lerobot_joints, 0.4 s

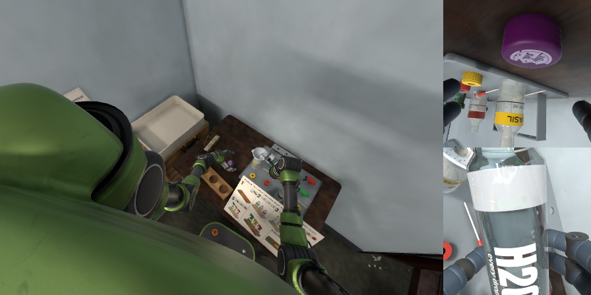R joints -21 8 86 10 -87 37, 585 -45 204, 66 -2 -75, 70 -34 62, 49, tips 0 -33 145, 12 32 146, -12 32 146. L joints 20 6 49 98 -31 130, 549 212 68, 41 -71 -57, 86 50 0, 104, tips 0 61 146, 12 -60 147, -12 -60 147. Torso joints 803. Base. Camera 93 35 1043, 45 26 -86, 50 -87 0
{"right_j1.pos": -20.9, "right_j2.pos": 8.0, "right_j3.pos": 86.3, "right_j4.pos": 10.1, "right_j5.pos": -87.2, "right_j6.pos": 36.9, "right_grip.pos": 38, "right_thumb_x.pos": 0.0, "right_thumb_y.pos": -33.5, "right_thumb_z.pos": 144.9, "right_index_x.pos": 11.5, "right_index_y.pos": 32.1, "right_index_z.pos": 146.1, "right_middle_x.pos": -11.5, "right_middle_y.pos": 32.2, "right_middle_z.pos": 146.2, "left_j1.pos": 19.8, "left_j2.pos": 5.9, "left_j3.pos": 48.7, "left_j4.pos": 98.3, "left_j5.pos": -30.5, "left_j6.pos": 129.7, "left_grip.pos": 82, "left_thumb_x.pos": 0.0, "left_thumb_y.pos": 61.1, "left_thumb_z.pos": 145.7, "left_index_x.pos": 11.5, "left_index_y.pos": -59.7, "left_index_z.pos": 146.9, "left_middle_x.pos": -11.5, "left_middle_y.pos": -60.0, "left_middle_z.pos": 146.7, "t1.pos": 802.8, "forward.pos": 0.0, "left.pos": 0.0, "turn_left.pos": 0.0}

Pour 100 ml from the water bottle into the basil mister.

{"right_j1.pos": -21.4, "right_j2.pos": 8.1, "right_j3.pos": 86.6, "right_j4.pos": 8.9, "right_j5.pos": -87.9, "right_j6.pos": 37.4, "right_grip.pos": 27, "right_thumb_x.pos": 0.0, "right_thumb_y.pos": -3.7, "right_thumb_z.pos": 134.9, "right_index_x.pos": 11.5, "right_index_y.pos": 10.9, "right_index_z.pos": 140.1, "right_middle_x.pos": -11.5, "right_middle_y.pos": 9.2, "right_middle_z.pos": 140.2, "left_j1.pos": 19.9, "left_j2.pos": 5.9, "left_j3.pos": 48.7, "left_j4.pos": 98.4, "left_j5.pos": -30.5, "left_j6.pos": 129.6, "left_grip.pos": 82, "left_thumb_x.pos": 0.0, "left_thumb_y.pos": 60.7, "left_thumb_z.pos": 145.6, "left_index_x.pos": 11.5, "left_index_y.pos": -60.5, "left_index_z.pos": 146.6, "left_middle_x.pos": -11.5, "left_middle_y.pos": -60.4, "left_middle_z.pos": 146.7, "t1.pos": 802.9, "forward.pos": 0.0, "left.pos": 0.0, "turn_left.pos": 0.0}
